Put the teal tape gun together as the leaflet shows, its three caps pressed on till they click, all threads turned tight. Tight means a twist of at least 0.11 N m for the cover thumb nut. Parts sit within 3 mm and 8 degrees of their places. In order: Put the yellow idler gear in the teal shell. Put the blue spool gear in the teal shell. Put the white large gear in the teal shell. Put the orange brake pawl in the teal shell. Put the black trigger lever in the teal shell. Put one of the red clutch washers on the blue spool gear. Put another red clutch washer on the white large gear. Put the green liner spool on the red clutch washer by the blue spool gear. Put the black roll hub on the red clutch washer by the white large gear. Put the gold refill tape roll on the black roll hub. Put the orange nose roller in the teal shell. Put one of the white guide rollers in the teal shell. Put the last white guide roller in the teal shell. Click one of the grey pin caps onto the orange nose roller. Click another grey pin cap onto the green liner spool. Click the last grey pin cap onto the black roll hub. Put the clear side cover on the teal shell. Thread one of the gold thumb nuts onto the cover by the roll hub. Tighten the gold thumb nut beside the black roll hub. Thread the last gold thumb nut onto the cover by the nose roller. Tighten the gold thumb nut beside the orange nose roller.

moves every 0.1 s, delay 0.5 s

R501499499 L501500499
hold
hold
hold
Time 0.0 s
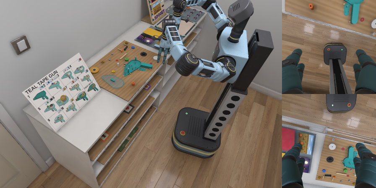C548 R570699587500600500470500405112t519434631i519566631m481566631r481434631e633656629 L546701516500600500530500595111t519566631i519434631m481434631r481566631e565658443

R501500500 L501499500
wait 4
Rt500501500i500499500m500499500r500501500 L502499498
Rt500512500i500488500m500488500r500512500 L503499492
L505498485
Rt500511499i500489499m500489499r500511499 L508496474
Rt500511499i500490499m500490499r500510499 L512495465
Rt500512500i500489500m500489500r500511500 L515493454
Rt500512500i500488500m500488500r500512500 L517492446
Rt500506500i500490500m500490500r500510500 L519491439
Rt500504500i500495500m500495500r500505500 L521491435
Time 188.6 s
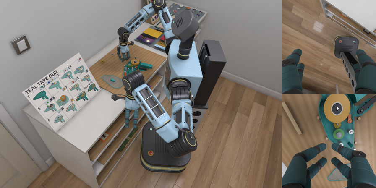C548 R474743559500600499562500422011t519487631i519513631m481513631r481487631e537650584 L498693390500600500504500600111t519566631i519434631m481434631r481566631e547673344

R463513545
R471515536
R480516524
R489515514
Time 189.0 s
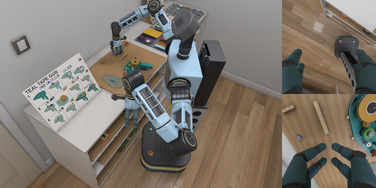C548 R459744578501600499562499422011t519487631i519513631m481513631r481487631e528657583 L498693390500600500504500600111t519566631i519434631m481434631r481566631e547673344

R495510506
hold
hold
hold
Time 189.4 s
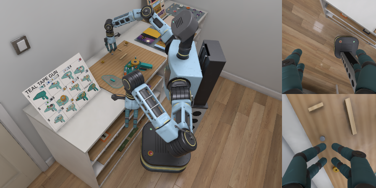C548 R448749591501600499562499422011t519487631i519513631m481513631r481487631e518665579 L498693390500600500504500600111t519566631i519434631m481434631r481566631e547673344

R501507500
R501515500e491505494
R501520500e488503489
R501518500e484499484
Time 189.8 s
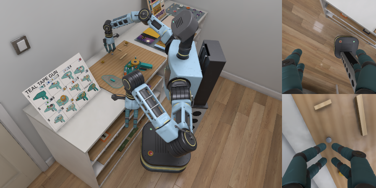C548 R447752593500600500562500422011t519487631i519513631m481513631r481487631e516667578 L498693390500600500504500600111t519566631i519434631m481434631r481566631e547673344

R501513500e486497484
R501508501e489497486
Re492499491
hold
R501500500
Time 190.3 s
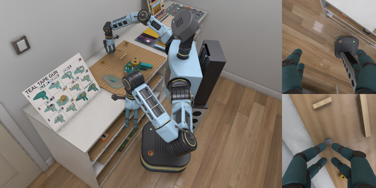C548 R447757593500600500562500422011t519487631i519513631m481513631r481487631e513668575 L498693390500600500504500600111t519566631i519434631m481434631r481566631e547673344

Rt500505500i500495500m500496500r500505500
hold
Rt500505500i500495500m500496500
Rt500499499i500501499m500496500r500505500
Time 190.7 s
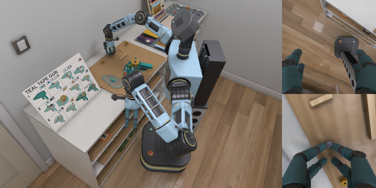C548 R447760593500600500562500422011t519487631i519513631m481513631r481487631e511667572 L498693390500600500504500600111t519566631i519434631m481434631r481566631e547673344

Rt500499499i500501499m500496500
Rm500496500
Rt500506499i500492498m500495498r500505498
Rt500508498i500489497m500493496r500507496
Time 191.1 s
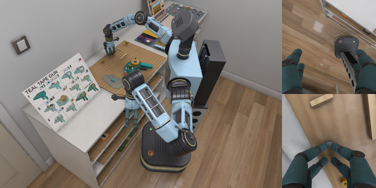C548 R447760593500600500562500422006t519489632i519512632m481510631r481491631e511667572 L498693390500600500504500600111t519566631i519434631m481434631r481566631e547673344

hold
Rt500506498i500491497m500493496r500508496
Ri500491496m500491496r500509496
Rt500506497i500490495m500490495r500510495
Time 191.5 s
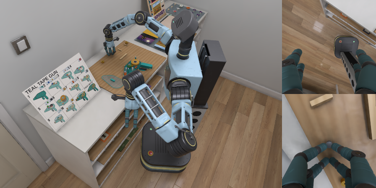C548 R447760593500600500562500422006t519489631i519512631m481507631r481494631e511667572 L498693390500600500504500600111t519566631i519434631m481434631r481566631e547673344

Rt500507497i500488495m500489495r500511495
Rt500508496i500487494m500488494r500513493
Rt500509496i500486493m500487493r500514493
R502497500
R503491499e506496505
R509483496e512487509
R517476491e521479514
R528473485e529470515
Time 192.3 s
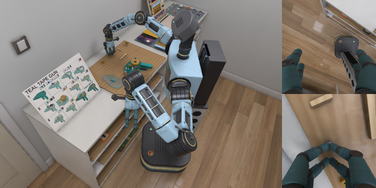C548 R447760593500600500562500422000t519493630i519508630m481506630r481495630e511667572 L498693390500600500504500600111t519566631i519434631m481434631r481566631e547673344

R539474478
R548477472e542466516
R555482468e547469516
R559486465499500499500
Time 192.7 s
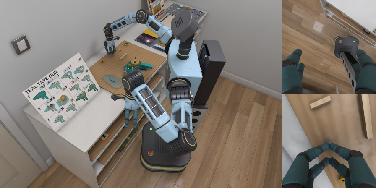C548 R449755592500600500562500422000t519493630i519508630m481506630r481495630e514663574 L498693390500600500504500600111t519566631i519434631m481434631r481566631e547673344

R561490465
R561493465
R558496467e538483503
R551499471e532488502
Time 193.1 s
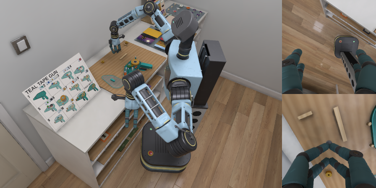C548 R463747583499600501562501422000t519493630i519508630m481506630r481495630e528651580 L498693390500600500504500600111t519566631i519434631m481434631r481566631e547673344

R543501476e525491500
R533503482e516493498
R524504487e511497500
R516504492e506501503
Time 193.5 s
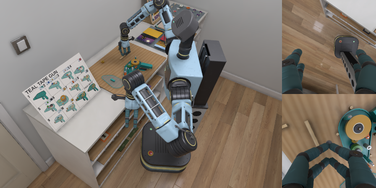C548 R483745572499600500562501422000t519493630i519508630m481506630r481495630e543642581 L498693390500600500504500600111t519566631i519434631m481434631r481566631e547673344

hold
hold
hold
R501500500
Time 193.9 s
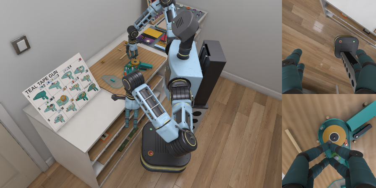C548 R495745565499600500562501422000t519493630i519508630m481506630r481495630e550640581 L498693390500600500504500600111t519566631i519434631m481434631r481566631e547673344

hold
hold
R501502500
R500504500
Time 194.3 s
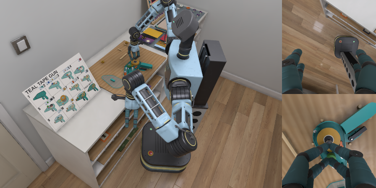C548 R497746564500600500562500422000t519493630i519508630m481506630r481495630e551640581 L498693390500600500504500600111t519566631i519434631m481434631r481566631e547673344

R500506500
R500506500
R500506500
R500506500
R500507500
R501507500
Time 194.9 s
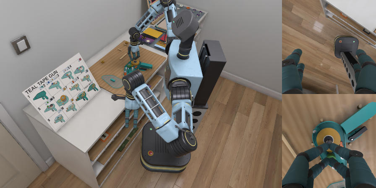C548 R496747564500600500562500422000t519493630i519508630m481506630r481495630e550640582 L498693390500600500504500600111t519566631i519434631m481434631r481566631e547673344

R501507500
R501506500
hold
R501502500
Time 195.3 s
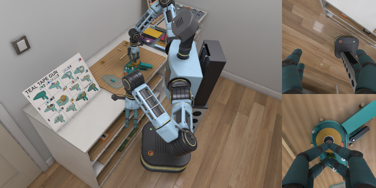C548 R496750564500600500562500422000t519493630i519508630m481506630r481495630e548641582 L498693390500600500504500600111t519566631i519434631m481434631r481566631e547673344

hold
hold
R501503500
R501506500
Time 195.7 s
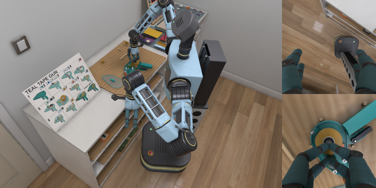C548 R496752564500600500562500422000t519493630i519508630m481506630r481495630e547642582 L498693390500600500504500600111t519566631i519434631m481434631r481566631e547673344

R501508500
R501509500
R501510501
R501510501
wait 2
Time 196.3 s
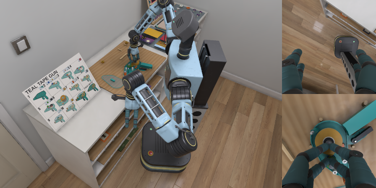C548 R496752563500600500562500422000t519493630i519508630m481506630r481495630e546642582 L498693390500600500504500600111t519566631i519434631m481434631r481566631e547673344

R501507501
R501504501
R501502501
R501500500
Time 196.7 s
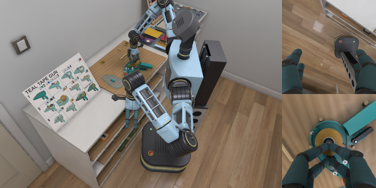C548 R496752563501600501562501422000t519492630i519507630m481506630r481495630e545642582 L498693390500600500504500600111t519566631i519434631m481434631r481566631e547673344

R501500500
R501500500
hold
hold
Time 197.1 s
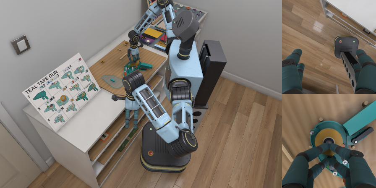C548 R496752564501600501562500422000t519493630i519508630m481506630r481495630e545642582 L498693390500600500504500600111t519566631i519434631m481434631r481566631e547673344

R501500500500500501500t500508496i500487494m500488494r500512493
Rt500503498i500494497m500495497r500504497
Rt500496500i500502500m500504500r500495500
Rt500494501i500505501m500507501r500492501
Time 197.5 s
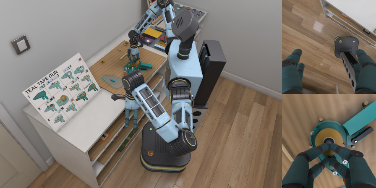C548 R496752564500600500562500422000t519493630i519508630m481506630r481495630e546642582 L498693390500600500504500600111t519566631i519434631m481434631r481566631e547673344

Ri500506501
Ri500506502r500496501
Ri500503501
R501499500i500501500
R500496499
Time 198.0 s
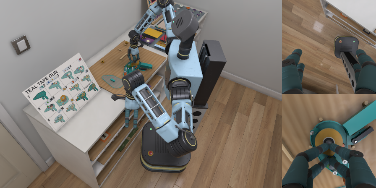C548 R496752564500600500562500422001t519491630i519508630m481508630r481492630e546642582 L498693390500600500504500600111t519566631i519434631m481434631r481566631e547673344

R499489498500498500500
R496485493500492500500
R491485486500484500500
R484488478500474500500
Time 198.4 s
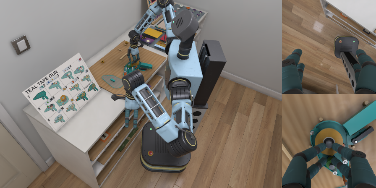C548 R496752564500600500562500422011t519487631i519514631m481513631r481487631e546642582 L498693390500600500504500600111t519566631i519434631m481434631r481566631e547673344

R478490471500466500500
R474493466499460500500t500495500i500505500m500505500r500495500
R472495462499457500500
R471496461499455500500
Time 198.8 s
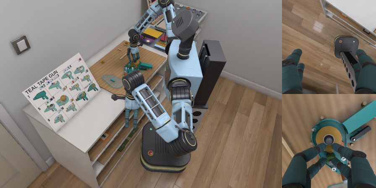C548 R495748562500600500568500427010t519487631i519513631m481513631r481487631e547641582 L498693390500600500504500600111t519566631i519434631m481434631r481566631e547673344

R471498460499455501500e464514490
R471499460499454501500r500499500e464516489
R471501460499454501500e464521489
R471502460499454501500e464519485
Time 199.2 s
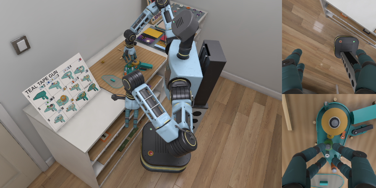C548 R486746551500600500592500462017t519483631i519517631m481516631r481484631e539644581 L498693390500600500504500600111t519566631i519434631m481434631r481566631e547673344

R470504460499455501500e464517480
R471505461499456501500
R472508463499457501500
R476509466499461501500
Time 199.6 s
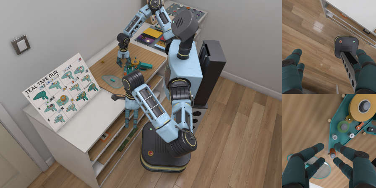C548 R476745538500600500599500514020t519482631i519518631m481518631r481482631e527649577 L498693390500600500504500600111t519566631i519434631m481434631r481566631e547673344

R479511472500467501500e476518481
R485512479500476501500e481522489
R490513487500484501500e487522496
R495511493499491501500e492516498
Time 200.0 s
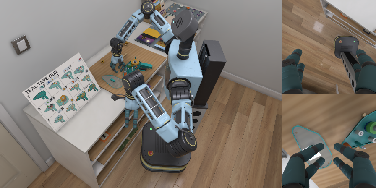C548 R466747525501600500579499561020t519482631i519518631m481518631r481482631e515654570 L498693390500600500504500600111t519566631i519434631m481434631r481566631e547673344

Re496509499
hold
hold
hold
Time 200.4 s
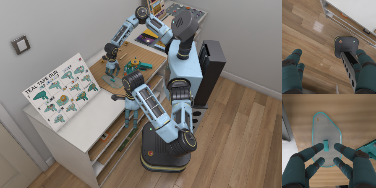C548 R460751517500600500556499583020t519482631i519518631m481518631r481482631e508660565 L498693390500600500504500600111t519566631i519434631m481434631r481566631e547673344

hold
hold
R501500502
hold
hold
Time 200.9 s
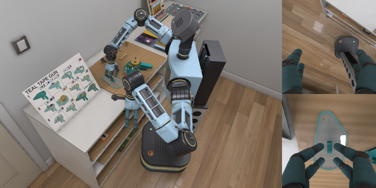C548 R459752516500600500553500585020t519482631i519518631m481518631r481482631e507662565 L498693390500600500504500600111t519566631i519434631m481434631r481566631e547673344

hold
R501506501
R502509501
hold
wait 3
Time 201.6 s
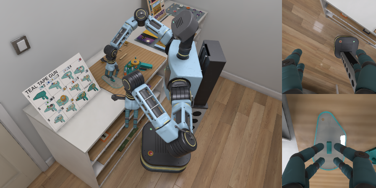C548 R459753516500600500553500585020t519482631i519518631m481518631r481482631e507662565 L498693390500600500504500600111t519566631i519434631m481434631r481566631e547673344

R501500501
R501504501e499507500 L501504501e500504500
R501511501e499514500 L501511501e500511500
R501517501e499520500 L501517501e500517500
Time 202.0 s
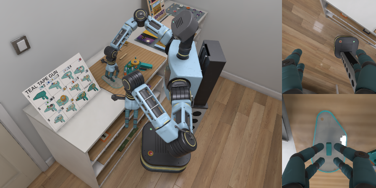C548 R459755516500600500553500585020t519482631i519518631m481518631r481482631e507663564 L498693390500600500504500600111t519566631i519434631m481434631r481566631e547673344

R501517500e499518500 L501516500e500516500
Re499512499 L501510500
hold
hold
R501500501
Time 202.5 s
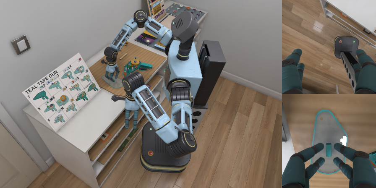C548 R459758516500600500553500585020t519482631i519518631m481518631r481482631e507666565 L498696390500600500504500600111t519566631i519434631m481434631r481566631e547676344

hold
hold
Rt500505500i500496500m500496500r500505500
hold
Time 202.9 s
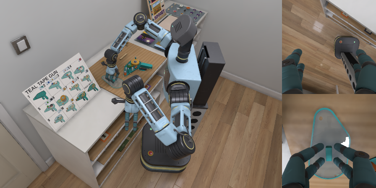C548 R459761516500600500553500585020t519482631i519518631m481518631r481482631e507669565 L498699390500600500504500600111t519566631i519434631m481434631r481566631e547679344

Rt500505500i500496500m500496500r500501500
Rt500505500i500496500m500496500r500498500
Rt499500500i500496500m500501500
Rt500501500i500499500m500499500r500501500
Rt500505497i500494497m500493497r500509497
Rt500510496i500488495m500486495r500515495
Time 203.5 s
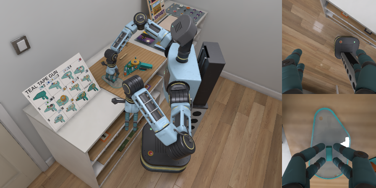C548 R459761516500600500553500585013t519486631i519515631m481515631r481486631e507669565 L498699390500600500504500600111t519566631i519434631m481434631r481566631e547679344

Rt500512495i500485493m500484493r500516493
hold
Rt500510496r500514494
hold
hold
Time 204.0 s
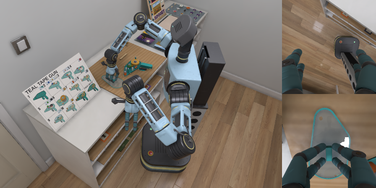C548 R459761516500600500553500585010t519487631i519513631m481513631r481487630e507669565 L498699390500600500504500600111t519566631i519434631m481434631r481566631e547679344

R502492502500498500500
R503484504500496500500
R508474509500491500500
R513470515500484500500 L502499501
R521469524500475500500
R526472531501467500500
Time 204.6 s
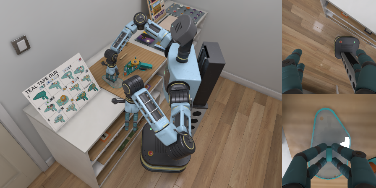C548 R459760516500600500552500585008t519489630i519513630m481513630r481488630e507669565 L498699390500600500504500600111t519566631i519434631m481434631r481566631e547679344

R530476537501461500500
R533481540501457499500e541499535
R534486541500456499500e544504534
R535490542500455499500e547513534
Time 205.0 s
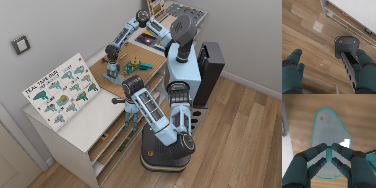C548 R463751520500600500538500593008t519489630i519513630m481513630r481488630e513665570 L498699390500600500504500600111t519566631i519434631m481434631r481566631e547679344

R535494542500455499500e550522534
R535497542501454499500e550532531
R534500540501456499500
R532503538501458499500
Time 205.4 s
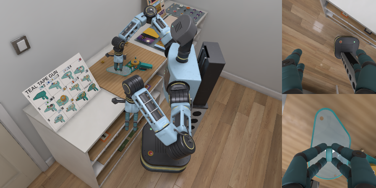C548 R473744533499600500492500600008t519489630i519513630m481513630r481488630e527664583 L498698390500600500504500600111t519566631i519434631m481434631r481566631e547679344

R528506533501464499500
R524508527501470499500
R517510519501479499500
R511510512501486499500
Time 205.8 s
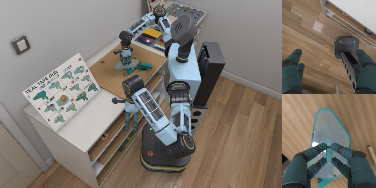C548 R484743547499600500443500582008t519489630i519513630m481513630r481488630e544674594 L498699390500600500504500600111t519566631i519434631m481434631r481566631e547679344

R506507507
hold
hold
hold
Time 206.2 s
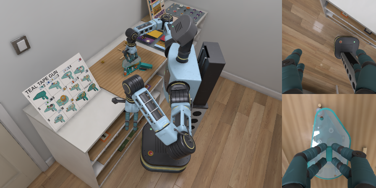C548 R493745557499600499417500556008t519489630i519513630m481513630r481488630e558689598 L498698390500600500504500600111t519566631i519434631m481434631r481566631e547679344

hold
R502500499
hold
R502501499
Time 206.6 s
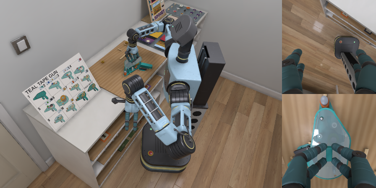C548 R494747558500600500414500551008t519489630i519513630m481513630r481488630e559692598 L498698390500600500504500600111t519566631i519434631m481434631r481566631e547679344

R502503499
R501504499
R501505500
R501505500
R501506500
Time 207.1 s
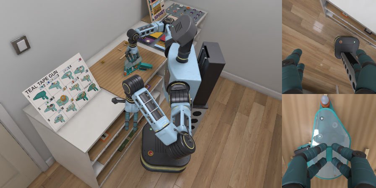C548 R494747558500600500414500551008t519489630i519513630m481513630r481488630e559692598 L498698390500600500504500600111t519566631i519434631m481434631r481566631e547679344

R501506500
R501506500
R501504500
R501502500
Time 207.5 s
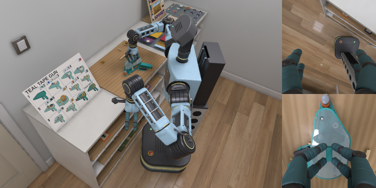C548 R494749558500600500414500551008t519489630i519513630m481513630r481488630e559692598 L498698390500600500504500600111t519566631i519434631m481434631r481566631e547679344

R501499500
hold
hold
hold
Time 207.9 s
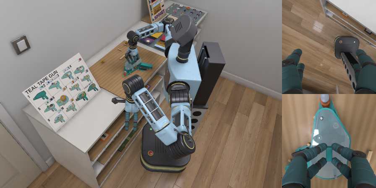C548 R494751558500600500414500551008t519489630i519513630m481513630r481488630e559692598 L498698390500600500504500600111t519566631i519434631m481434631r481566631e547679344

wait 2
R501499500500500501500t500508497i500487494m500487494r500512495
Rt500503499i500494498m500495498r500505498
Rt500499500i500501500m500501500r500499500
Rt500497500i500503500m500503500r500497500
Rt500496500i500504500m500504500r500496500
hold
Rt500497500
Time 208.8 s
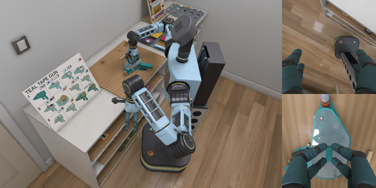C548 R494750558500600500414500551009t519488631i519513630m481513630r481487630e560692598 L498698390500600500504500600111t519566631i519434631m481434631r481566631e547679344

Rt500497500i500502500m500502500r500498500
hold
hold
hold
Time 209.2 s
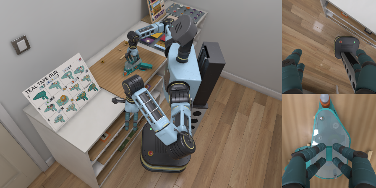C548 R494750558499600500414499551016t519484631i519517631m481517631r481484630e560692598 L498698390500600500504500600111t519566631i519434631m481434631r481566631e547679344

R501500499
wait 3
R501491501
R501482501
R501472501499500499500
R501467500t500495500i500505500m500506500r500494500
R501469500
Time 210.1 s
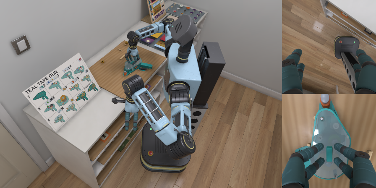C548 R494751558500600500414499551021t519481631i519519631m481519631r481482631e560692598 L498698390500600500504500600111t519566631i519434631m481434631r481566631e547679344

R501475500
R501485500
Ri500501500
hold
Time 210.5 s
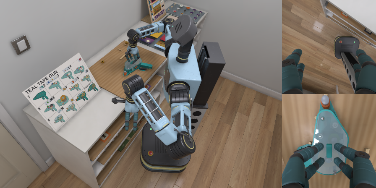C548 R494744558500600500414500551022t519481631i519519631m481519631r481482631e560692598 L498698390500600500504500600111t519566631i519434631m481434631r481566631e547679344

hold
hold
R501500501
R499500503
